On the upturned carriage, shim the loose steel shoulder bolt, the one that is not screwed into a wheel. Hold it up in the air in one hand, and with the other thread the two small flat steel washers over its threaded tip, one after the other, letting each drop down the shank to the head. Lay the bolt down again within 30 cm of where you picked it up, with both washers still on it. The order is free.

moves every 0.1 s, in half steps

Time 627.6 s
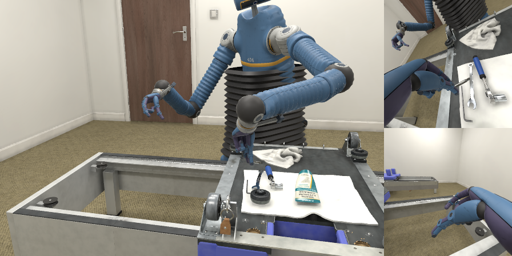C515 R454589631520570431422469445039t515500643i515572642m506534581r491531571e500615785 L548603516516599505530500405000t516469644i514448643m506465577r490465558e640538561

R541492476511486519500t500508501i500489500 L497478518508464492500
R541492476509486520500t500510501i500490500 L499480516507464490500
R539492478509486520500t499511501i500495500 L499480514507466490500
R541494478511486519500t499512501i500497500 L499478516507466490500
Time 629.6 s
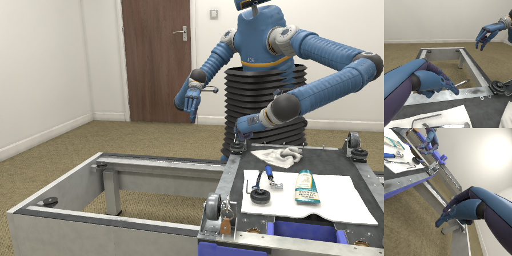C515 R501588603485595472484470406012t516520645i515559642m506535580r492531571e484595751 L548587534499570571600501499000t517469644i514447643m506465571r490464557e668528564

R568506464514500507500e524484431 L505494516520468501500t499488499i503514494
R568506466512502505500i500501500e532488430 L505496516520470505500
R568506466512504505500e526480430 L505498518520470507500t499486499i503516493m501499496
R566506464512506505500e504454430 L505498518522470507500
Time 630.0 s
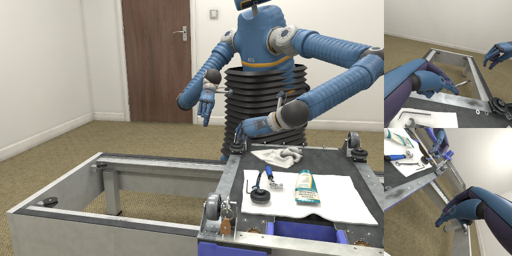C515 R515591595481596482483479404012t516521645i515560642m506535580r492531571e489591737 L547587538481558579597502522000t517469644i515447643m507464569r490464557e676524566

R566506464514506503500e488432427 L507498520522470507500t499483499i502518492
R566506466514506503500e486422425 L505500520520470507500t500483498i503519491m500499497
R566508466512504503500e494420424 L505500520520470507500t500482498i504520491
R566506466512504503500t499501499m500499501e502416422 L505498520521470509500
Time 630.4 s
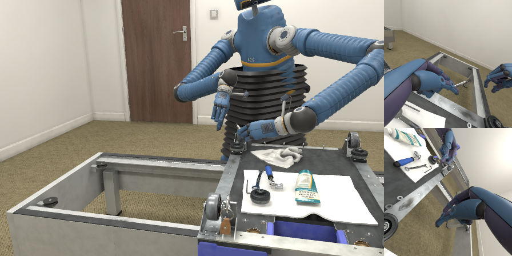C515 R529593587477597493480488403012t516521645i515560642m506536580r492531571e486575722 L547587542460544581590501544000t517468644i516447643m507464568r490464557e684518569

R566508466514506503500e511416419 L507500522519470511500
R566514466512506503500e521418419 L507502524519470513500
R562520468512504503500m500499501e532436428 L505500524519470515500t500481498i500522489
R556528471510504503500e549470439 L503498524517470515500
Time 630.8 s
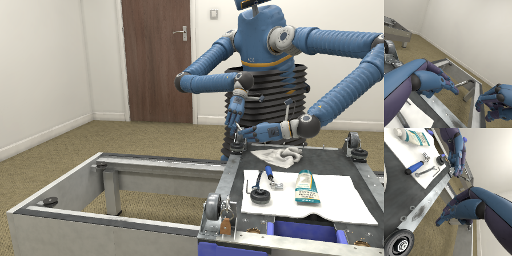C515 R542598580474597503476497403010t516523644i515560642m506536580r492531571e489558705 L547587546439528575578502563000t517468644i514447643m507464568r490464557e689511570

R549540475508502502500e558502455 L503500526517470515500t501479498
R539548480506502502500m500499501e554516469 L503498524517472517500
R527550486e543524484 L503498522515474515500
R518550493e538540498 L503498520513476513500
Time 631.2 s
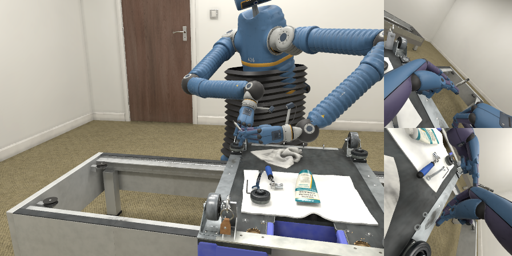C515 R550609576473596508474501403010t516523644i515560642m506535581r492531571e499560698 L547587550423513563563501577000t518467644i514447643m507464567r490464557e691507571

R508542498e530540504 L503498518511480511500
R508532498e522526501 L501498514509484510500
R506522498 L501498510506488506500
R504512500 L500498508504492504500t498481497
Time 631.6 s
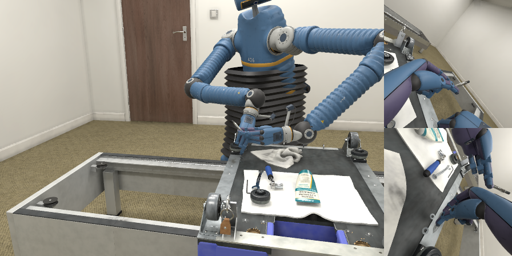C515 R551616575473596507475500403010t516523644i515560642m506535581r492531571e503565699 L547587552416505554554499584000t518467644i514447643m507464567r490464557e692507572

R502504502
Rt499499499
hold
hold
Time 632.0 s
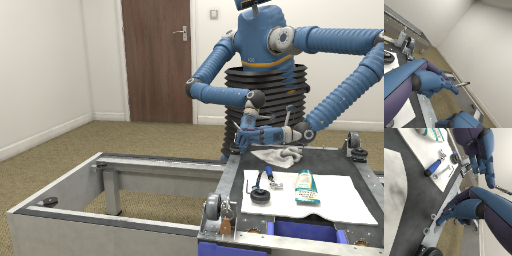C515 R551617575473596507475500403009t517524644i515560642m506535581r492531571e503566699 L547587552416504554554500584000t517467644i514447643m507464567r490464557e692507572

hold
hold
R500492502m500499501
hold
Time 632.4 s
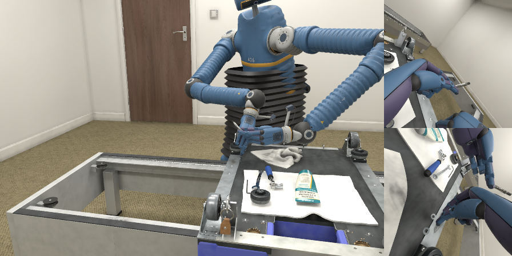C515 R551617575473596507475500403009t517524644i515560642m506535581r492531571e503566699 L547587552416504554554500584000t517467644i514447643m507464567r490464557e692507572

hold
hold
Rm500500501 L502490502502500504500
Rt499497498 L502482504507500510500
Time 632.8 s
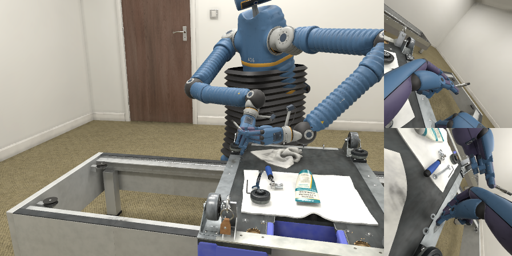C515 R551617575473596507475500403009t517524644i515560642m506535581r492531571e503566699 L547586552416501554554499584000t517467644i514447643m507464567r490464557e692507572

L502474504509502514500
L502468504511502519500
L502462504515502525500
L502460504518502527500t497481498i504523489
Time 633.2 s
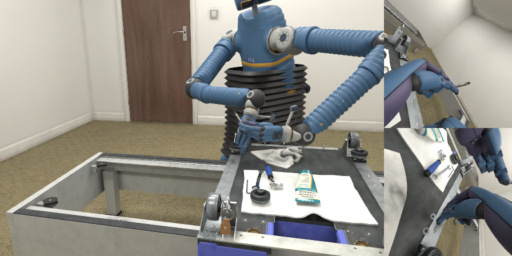C515 R551617575473596507475500403006t517527644i515561642m506535581r492531571e503566699 L548579552418483554555499583000t517467644i514447643m507464567r490464557e691509571

L502462504520500529500
L500470504522500531500
L498476506524502531500t499479498i505524488
R500496502 L498480504524502529500
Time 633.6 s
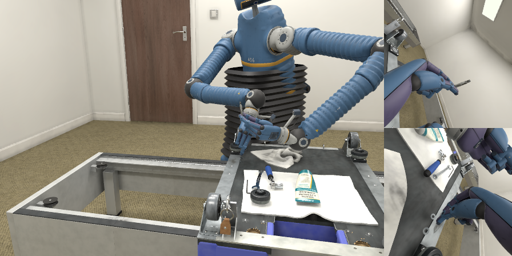C515 R551617575473596507475500403006t517527644i515561642m506535581r492531571e503566699 L548572553425457550556497583000t516468644i514447643m507464567r490464557e689515571

L500482504524500527500
L500482506522500527500
L498484506520500527500
L498486504519500523500
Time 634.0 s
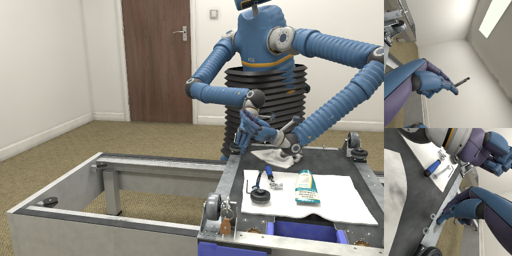C515 R551617575473596507475500403006t517527644i515561642m506535581r492531571e503566699 L549568553435436541557495582000t516468644i514447643m507464567r490464557e687524571

L498488504515502517500
L498488504511502515500
L498490504509500512500
L500494504506500506500
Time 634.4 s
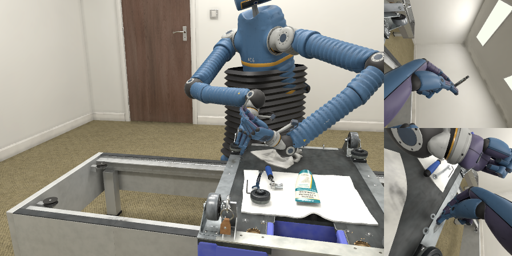C515 R551617575473596507475500403006t517527644i515561642m506535581r492531571e503566699 L549566553442427536558493581000t516468644i514447643m507464567r490464557e685529571

L500494502502500504500
hold
L500496502500500500500
hold
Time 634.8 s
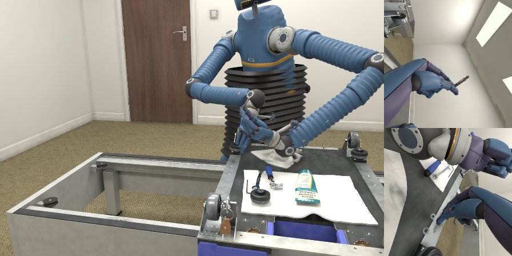C515 R551617575473596507475500403006t517527644i515561642m506535581r492531571e503566699 L549566553442426535558493581000t516468644i514447643m507464567r490464557e685530571

hold
L502498502498500496500
L502500502494500494500
L502504500489500491500
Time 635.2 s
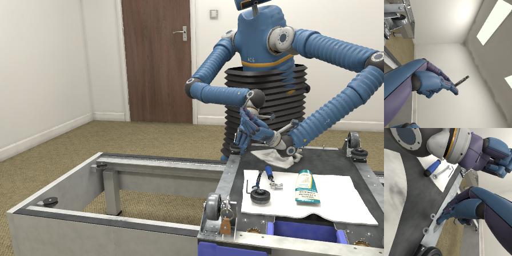C515 R551617575473596507475500403006t517527644i515561642m506535581r492531571e503566699 L549567553440429538558494581000t516468644i514447643m507464567r490464557e685529571

L502508500487498487500
L504508500483498485500
L506510500481500483500
L504512500481500481500
